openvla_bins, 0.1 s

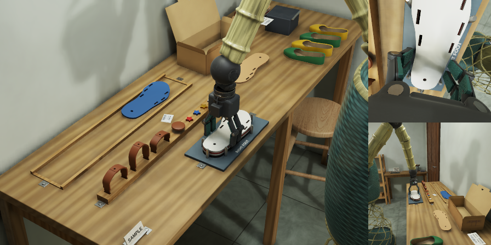R 119 37 1734, 0 82 57, 80 34 -49, 81. Base. Camera 1080, 0 -82 -58

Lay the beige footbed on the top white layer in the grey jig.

129 121 125 128 128 128 184 128 128 128
